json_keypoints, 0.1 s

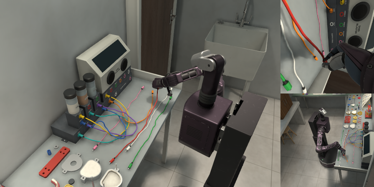R 464 -330 97, 23 -61 -76, 92 40 -4, 2, tips 12 30 104, 13 51 106, 6 38 52, -8 35 47, -18 35 42. Base. Camera -147 734 1012, 45 -64 -62, -81 -58 0
{"arm": {"points": [436.3, -257.7, 188.5, 453.7, -334.7, 97.5, 473.6, -326.0, 96.6], "thumb": [11.8, 29.8, 104.5], "index": [12.9, 50.8, 105.8], "middle": [5.8, 37.5, 52.4], "ring": [-8.1, 35.0, 47.2], "little": [-18.3, 35.3, 42.5]}, "base": [0.0, 0.0, 0.000]}

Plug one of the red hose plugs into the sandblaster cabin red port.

{"arm": {"points": [440.4, -242.0, 215.4, 468.7, -315.4, 124.3, 485.5, -304.5, 122.9], "thumb": [13.6, 44.1, 99.3], "index": [15.4, 35.0, 99.9], "middle": [5.8, 37.6, 52.4], "ring": [-9.1, 36.0, 47.2], "little": [-18.1, 35.3, 42.4]}, "base": [0.0, 0.1, 0.000]}
